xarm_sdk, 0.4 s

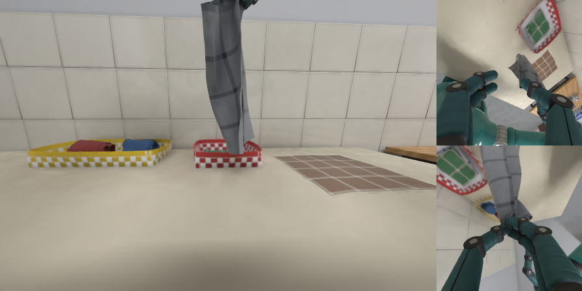R 461 -64 1122, 21 65 -73, -93 36 5, 0, tips 0 -7 147, 12 4 147, -12 5 147. L 442 98 1150, 9 -33 -94, 67 -68 30, 37, tips 0 27 145, 12 -27 146, -12 -27 146. Base. Head -3 12. Camera 185 -5 933, 98 -5 -21, -5 -100 0
right.set_servo_cartesian([460.7, -63.8, 1122.4, 176.2, 43.0, -113.5])
right.set_gripper_position(0)
right.move_thumb(0.0, -7.1, 146.7)
right.move_index(11.5, 4.0, 147.4)
right.move_middle(-11.5, 4.5, 146.9)
left.set_servo_cartesian([441.9, 97.9, 1149.6, 162.4, 9.4, 41.8])
left.set_gripper_position(251)
left.move_thumb(0.0, 27.3, 145.0)
left.move_index(11.5, -26.7, 146.2)
left.move_middle(-11.5, -27.5, 146.5)
base.move(0.0, 0.0, 0.0)
head.move(-2.9, 12.1)

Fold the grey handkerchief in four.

right.set_servo_cartesian([461.1, -63.9, 1122.4, 176.3, 43.0, -113.6])
right.set_gripper_position(4)
right.move_thumb(0.0, 8.8, 138.9)
right.move_index(11.5, -8.3, 141.8)
right.move_middle(-11.5, -6.1, 142.2)
left.set_servo_cartesian([439.0, 91.1, 1147.8, 161.3, 12.9, 50.9])
left.set_gripper_position(254)
left.move_thumb(0.0, 28.3, 145.0)
left.move_index(11.5, -26.7, 147.2)
left.move_middle(-11.5, -26.5, 146.5)
base.move(0.2, 0.1, 0.0)
